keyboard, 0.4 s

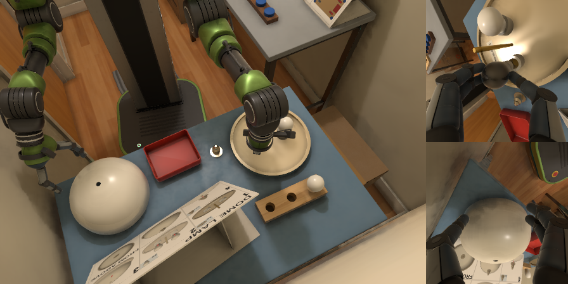R -455 786 328, 22 97 -8, 33 1 95, 99, tips 0 -59 146, 12 58 147, -12 58 147. L 93 755 428, 8 82 57, -12 58 -81, 38, tips 0 28 144, 12 -27 146, -12 -28 146. Base. Camera 868, -5 89 46, 100 5 0

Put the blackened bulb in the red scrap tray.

R> x1 L> r9 x15
